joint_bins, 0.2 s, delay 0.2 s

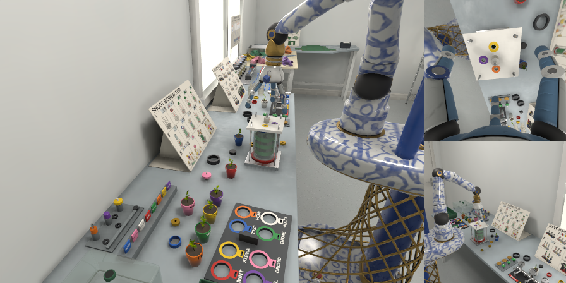R joints -85 22 -85 126 31 55 9, 391 76 255, 2 5 -100, 89 -46 -1, 142, tips 0 -82 147, 70 41 147, -71 41 147. Torso joints 592. Base. Camera 164 996 602, 40 -78 -48, -89 -45 -2

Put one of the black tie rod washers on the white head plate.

143 128 148 119 124 130 106 224 128 134 128 122 124 128 134 124 128 128 128 128 128
